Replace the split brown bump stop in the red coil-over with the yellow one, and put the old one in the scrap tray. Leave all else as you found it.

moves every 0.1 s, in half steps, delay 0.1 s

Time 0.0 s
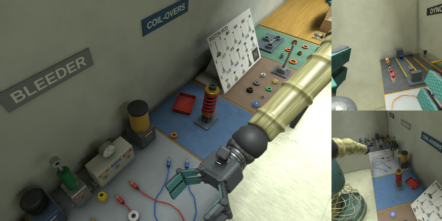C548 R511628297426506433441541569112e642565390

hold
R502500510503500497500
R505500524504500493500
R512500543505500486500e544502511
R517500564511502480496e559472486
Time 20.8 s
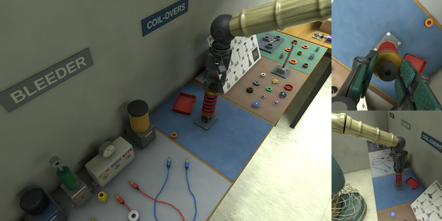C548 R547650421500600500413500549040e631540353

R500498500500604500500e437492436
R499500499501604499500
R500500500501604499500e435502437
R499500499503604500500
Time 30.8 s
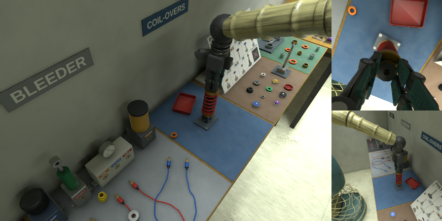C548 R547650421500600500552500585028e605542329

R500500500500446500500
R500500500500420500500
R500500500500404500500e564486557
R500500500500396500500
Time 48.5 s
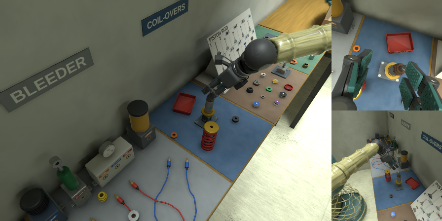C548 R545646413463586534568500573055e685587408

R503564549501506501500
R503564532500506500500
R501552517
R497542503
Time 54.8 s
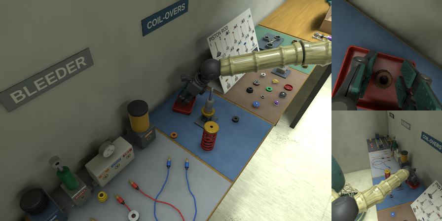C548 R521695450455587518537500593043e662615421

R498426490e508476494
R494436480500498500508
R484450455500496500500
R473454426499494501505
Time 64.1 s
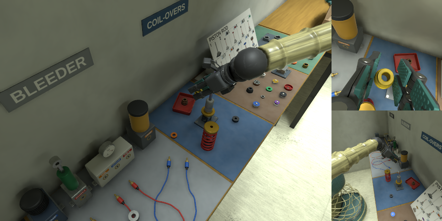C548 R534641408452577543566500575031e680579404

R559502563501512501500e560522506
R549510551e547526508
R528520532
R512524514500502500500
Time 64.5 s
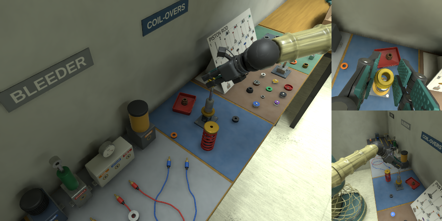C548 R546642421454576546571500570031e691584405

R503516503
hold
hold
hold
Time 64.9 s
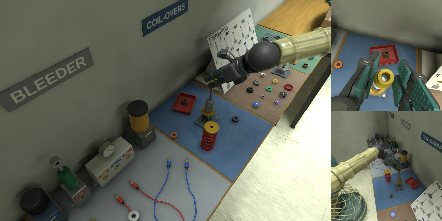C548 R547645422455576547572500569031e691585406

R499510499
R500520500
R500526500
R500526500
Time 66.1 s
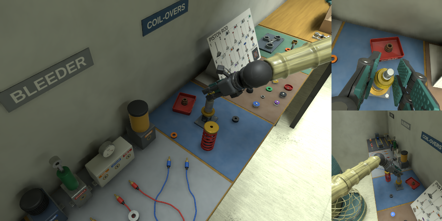C548 R547663422455576547572500569031e688591410

R501510499
hold
hold
R500502497500500500518
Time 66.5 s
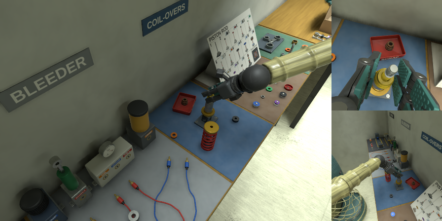C548 R547665422455576547572500569031e688591410

hold
R500500500
hold
R500490500
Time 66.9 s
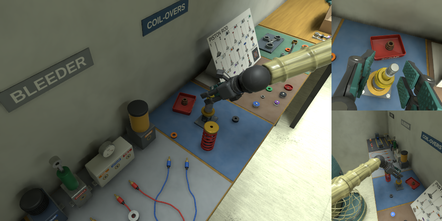C548 R547665422454576547572500569049e688591410

R499476499499498499500
R500462492498498496506
R498450479498496496500e507482490
R499440460497494494508e507478487
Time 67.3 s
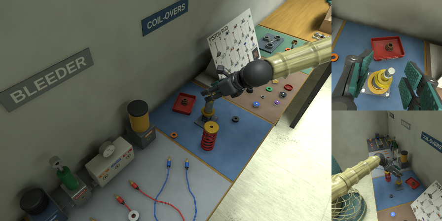C548 R547658420455577545571500571055e689588408

R498432443494492495500e502466480
R499444428494492492506e495464479
R497476415494492492500e487472485
R497516415493492493507e479482494
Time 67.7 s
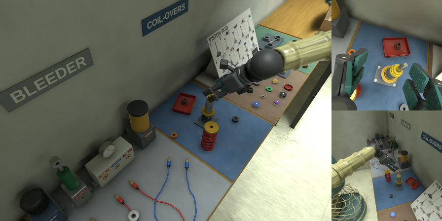C548 R547647405457581539566499575069e688582404

R498550419493490493500e472494501
R500570429493490493505e469504507
R499576442494492495500e468510511
R498562458496494496500e472510510
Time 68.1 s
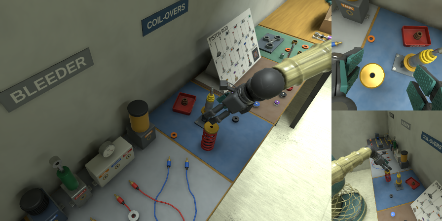C548 R547660390458585533561499579082e681581405

R499548469496494496500e479510508
R501526482e489508506
R501510493
R500502497500500500503
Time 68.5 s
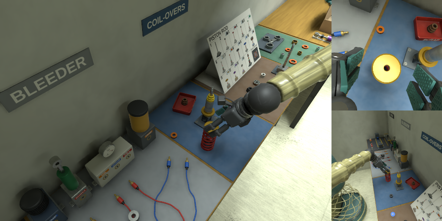C548 R547667385459586531559500581082e678583406

hold
hold
hold
hold
R497512503
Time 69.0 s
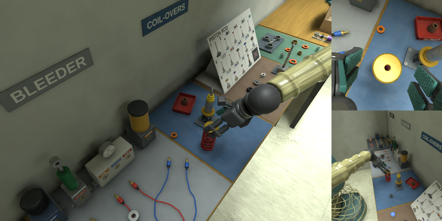C548 R546667385459586531559500581085e678583406

R495528506500500500494
R492546509
R489558509500500500494e475524515
R490564507e475530518
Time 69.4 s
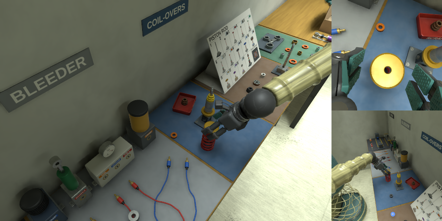C548 R545676387459586531559500581078e674586409

R495560506
R499546501
R499534499
R499518499
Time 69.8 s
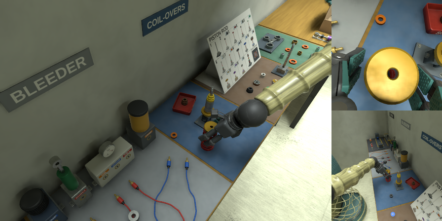C548 R544687388459586531559500581078e669590411

R500504500
hold
R501498499500500500460
R499500499500500500460
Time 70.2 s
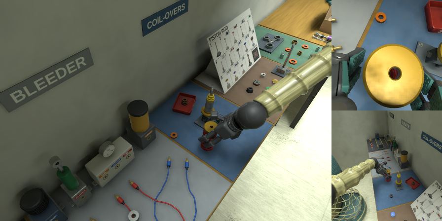C548 R544688388459586531559500581078e669590411

R499500499500500500460
R500500500500500500460
R500500500500500500490
R500498500500500500490
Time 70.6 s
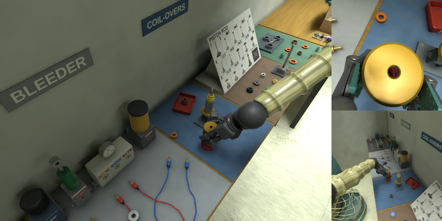C548 R544688388459586530559500581053e669590411

R500498500500500500490
hold
hold
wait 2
R500484497
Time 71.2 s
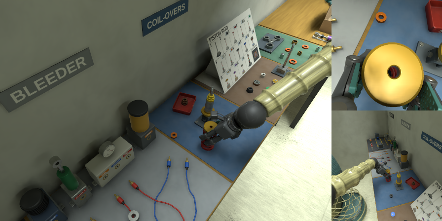C548 R544688388459586530559500581053e670590411

R499468499e510490495
R500448500e518484492
R501430501500502500500e524476486
R502416510500504500500e528472482
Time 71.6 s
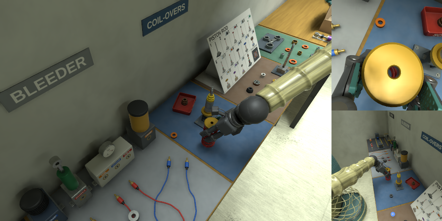C548 R544678388459586530560500580053e673587409

R501408520500506500500e529470481
R502406524500506500500e529472481
R502402527500506500500e528474479
R503402530501508499500e526476481
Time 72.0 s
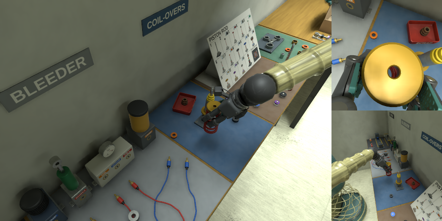C548 R545658393461586531563500578053e680581405

R501404534503508500500e522478482
R501408540501506501500e521482486
R505412545500506500500e519484488
R506424558500508500500e517490491
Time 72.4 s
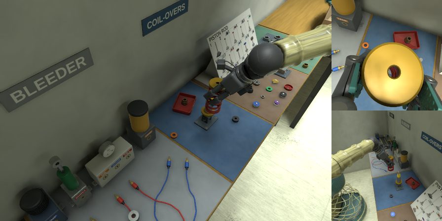C548 R546638402462586533567500574053e685577402

R504438566501508501500e513498495
R505468571501508501500e509508503
R507494566503506500500
R506508552503504500500
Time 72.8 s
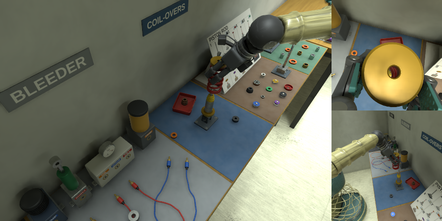C548 R547631417464586536571500571053e687578402

R503512532
R502506513500502500500
hold
R500496497
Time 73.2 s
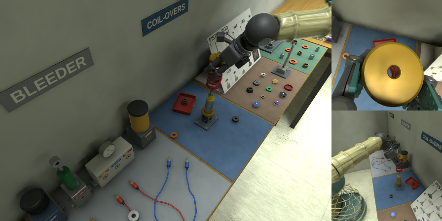C548 R547633421465586536572500570053e687579403

hold
R499500499
R500510497
R503526497
R503544497e502518513
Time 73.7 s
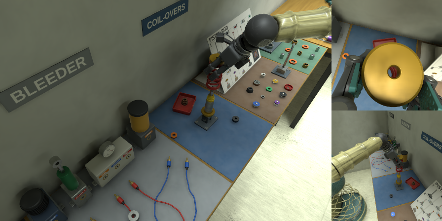C548 R547635421465586536572500570053e687580404

R503560497e499524516
R501572499e498524514
R501576499e495524514
R501572496e495522514
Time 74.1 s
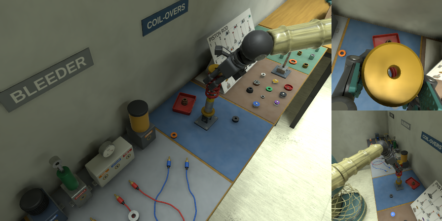C548 R547649421465586536572500570053e686585407

R501566499
R501550499
R500534497
R500514497
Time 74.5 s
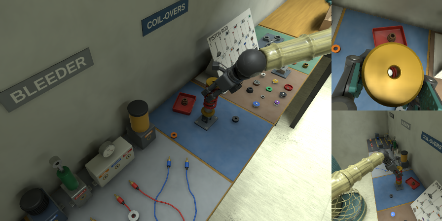C548 R548663421465586536572500570053e685588409

hold
R501496499
hold
hold
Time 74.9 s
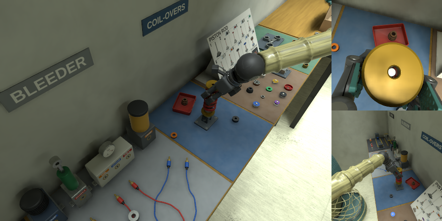C548 R548664421465586536572500570053e685589409

hold
R499500499
R499504499
R499506499
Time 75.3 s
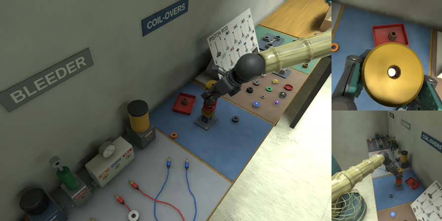C548 R547665421465586536572500570053e684589409

R501508499
R501512499
R500514497e499512507
R500516497e499512507
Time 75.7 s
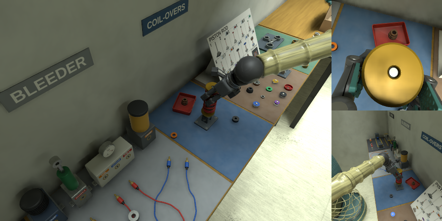C548 R547668421465586536572500570053e684590410

R501514499
R501506499
hold
R501498499501500499500
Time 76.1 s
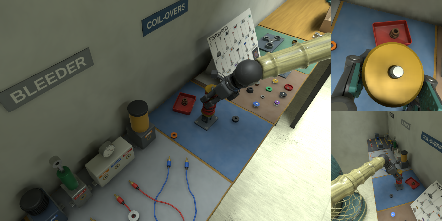C548 R547670421464586536572501570053e684591411

hold
R501500499501500499525
hold
R500500500
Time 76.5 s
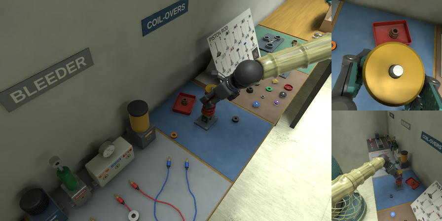C548 R548670421464586537572500570079e684591411

hold
R500498500
R500486500
R499468499
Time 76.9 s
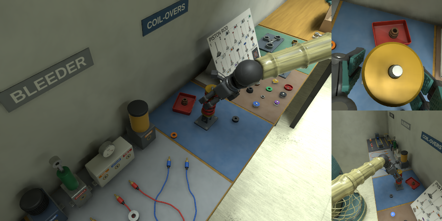C548 R548669422464586537572500570078e684591410

R500444497499500499500
R500426497498498496500e507478487
R501416499494496492500e504478487
R507414501491494486503e501474484
